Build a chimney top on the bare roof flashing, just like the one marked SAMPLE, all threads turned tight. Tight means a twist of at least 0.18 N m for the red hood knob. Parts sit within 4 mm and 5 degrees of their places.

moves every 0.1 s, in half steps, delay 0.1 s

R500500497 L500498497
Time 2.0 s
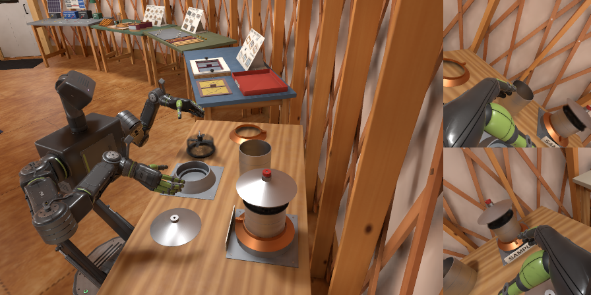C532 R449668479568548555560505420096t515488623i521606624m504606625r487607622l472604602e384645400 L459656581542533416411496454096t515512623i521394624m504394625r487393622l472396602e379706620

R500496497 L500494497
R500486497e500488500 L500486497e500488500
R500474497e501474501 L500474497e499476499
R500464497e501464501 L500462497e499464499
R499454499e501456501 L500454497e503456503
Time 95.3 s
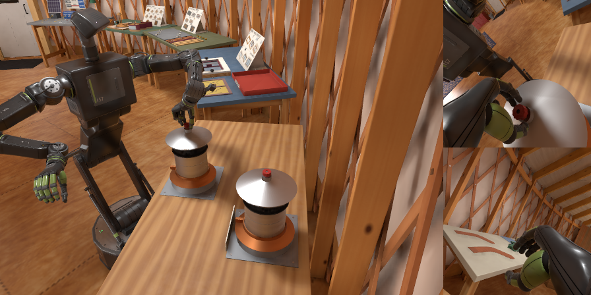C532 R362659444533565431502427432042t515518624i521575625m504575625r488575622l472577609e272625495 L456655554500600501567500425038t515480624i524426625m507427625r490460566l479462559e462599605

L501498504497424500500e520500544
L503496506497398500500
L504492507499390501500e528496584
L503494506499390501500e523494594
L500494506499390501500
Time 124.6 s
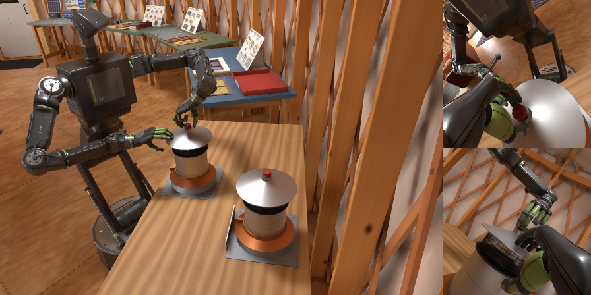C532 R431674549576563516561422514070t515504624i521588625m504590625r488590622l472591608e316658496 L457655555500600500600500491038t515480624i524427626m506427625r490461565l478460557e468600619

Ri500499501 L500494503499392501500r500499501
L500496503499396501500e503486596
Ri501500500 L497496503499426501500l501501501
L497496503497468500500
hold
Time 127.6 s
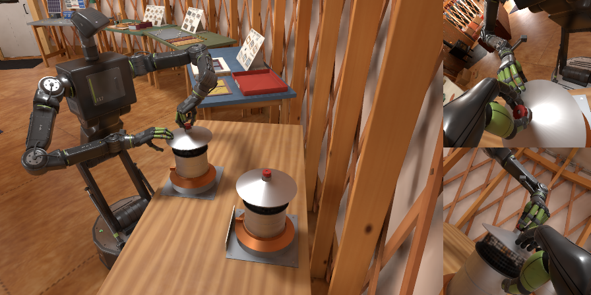C532 R431674549576563516561422514070t515504624i521590625m504590625r488590622l472591608e316658496 L457655555500600500598500522021t519471624i523435625m506435624r490460560l479461554e470600632

Rm500488500 L499502501501588499500
L499502501501556499500e486498445
Lt496472488r499499498l500499499
hold
L499502501500502500500
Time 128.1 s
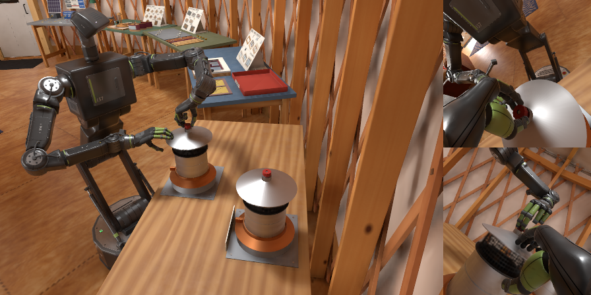C532 R431674549576563516561422514070t515504624i521590625m504590625r488590622l472591608e316658496 L457655555500600500596500472020t519471624i523435625m505436624r490459557l478459552e467600616

Lt494471489r500498499l500499499
hold
Lt496478493i499513496m500509497r500499500
Lt499492498i500504499m500503499r500501500
Lt501501500i500499500m500499500l500501501
Lt500503500i499496500m500497500r500501500
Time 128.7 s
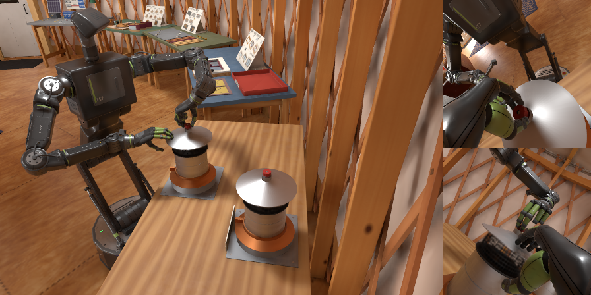C532 R431673549576563516561422514070t515504624i521590625m504590625r488590622l472591608e316658496 L457655555500600500596500471021t519472624i524436625m505436624r490458556l478458551e467600616

Rm500487499 Lt500504500i499495500m500495500
Lt497507500i499492500m501491501r500500503l500500501
Lt496507500i500494500m501494501r500501503l501502505
Lt496504500i500497500r500501507
Lt498501500l501501502
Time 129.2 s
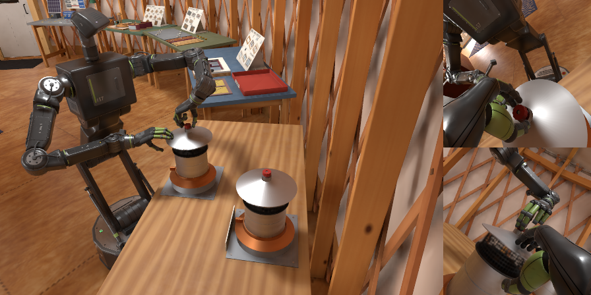C532 R431673549576563516561422514070t515504624i521590625m504590625r488590622l472591608e316658496 L457655554500600500596500471039t517480624i523427625m506427625r490459559l478460555e467600616

Lt499499500l500500502
Lr500500502l500500503
Lr500500502l500500503
Lr500500502
L500498503500494500500l501500501
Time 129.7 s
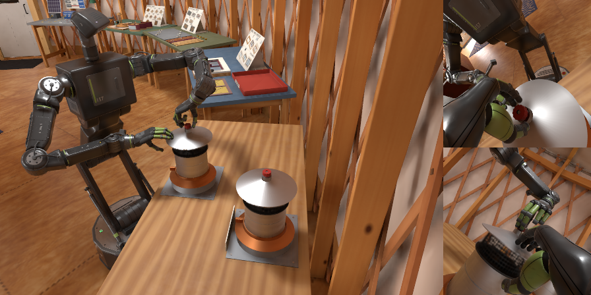C532 R431673549576563516561422514070t515504624i521590625m504590625r488590622l472591608e316658496 L457655554500600500596500471038t516480624i523427625m506427625r490460565l478461559e467600616

L501498501500464500500
L503496503500434500500
Rm500487498 L503496506500420500500e515494574
L501494504499422501500
L499496501499450501500
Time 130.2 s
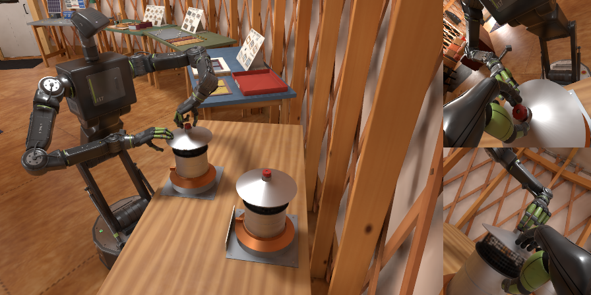C532 R431673549576563516561422514070t515504624i521590625m504590625r488590622l472591608e316658496 L457655555501600500598499519038t516480624i523427625m506427625r490460566l479461559e470599630

hold
Rm501487499
hold
L499498501
hold
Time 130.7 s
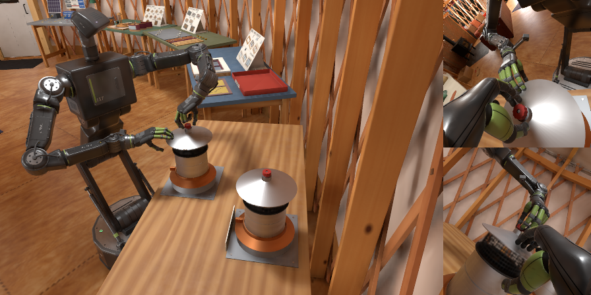C532 R431674549576563516561422514070t515504624i521590625m504590625r488590622l472591608e316658496 L457655555500600500594500533038t516480624i523427625m506427625r490460566l479461559e470599632

Rm500487500
L497498500
Lt499496500i501505500m500505500
hold
Rm500486499 Lt500496500i500505500m500505500
Lt500496500i500505500m500505500
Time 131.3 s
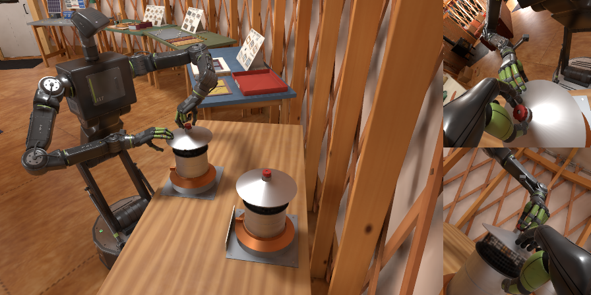C532 R431674549576563516561422514071t515504624i521590625m504590625r488590622l472591608e316658496 L457655555500600500595500533032t515477624i524430625m506430625r490460566l479461559e470599632

Li500505500m500505500
Lt500496500i500505500m500502500
Lt500499500i500501500
Lt501488497i499506498m500506497r500500499l500500499
Lt502477493i498512496m500512495r500500497l500500497
Rm501485499 Lt503470488i497516494m499515493
L499500501500512500500t503471489r500500497
L499500501500534500500i498516495m499516494r500500497l501499498
